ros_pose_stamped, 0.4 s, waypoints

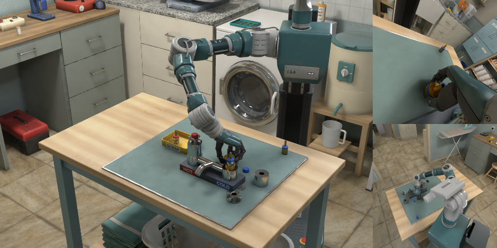R 485 -200 41, 0 1 -100, -50 87 1, 36, tips 15 21 125, 24 71 125, 6 73 125, -10 43 56, -22 41 51. Base. Camera 2014 59 1001, -85 -23 -47, -26 97 -1
pose: {position: {x: 0.4850, y: -0.2002, z: 0.0406}, orientation: {x: -0.257, y: 0.967, z: 0.004, w: 0.000}}
gripper: {position: 0.0363}
thumb: {thumb_x: 0.0148, thumb_y: 0.0207, thumb_z: 0.1245}
index: {index_x: 0.0240, index_y: 0.0712, index_z: 0.1255}
middle: {middle_x: 0.0060, middle_y: 0.0728, middle_z: 0.1254}
ring: {ring_x: -0.0100, ring_y: 0.0426, ring_z: 0.0561}
little: {little_x: -0.0217, little_y: 0.0414, little_z: 0.0509}
base: {forward: 0.0000, left: 0.0000, turn_left: 0.000}

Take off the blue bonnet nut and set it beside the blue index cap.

pose: {position: {x: 0.4850, y: -0.2008, z: 0.0397}, orientation: {x: -0.258, y: 0.966, z: 0.004, w: 0.001}}
gripper: {position: 0.0472}
thumb: {thumb_x: 0.0148, thumb_y: 0.0139, thumb_z: 0.1244}
index: {index_x: 0.0240, index_y: 0.0782, index_z: 0.1254}
middle: {middle_x: 0.0060, middle_y: 0.0799, middle_z: 0.1253}
ring: {ring_x: -0.0103, ring_y: 0.0420, ring_z: 0.0563}
little: {little_x: -0.0209, little_y: 0.0404, little_z: 0.0518}
base: {forward: -0.0001, left: 0.0000, turn_left: -0.001}
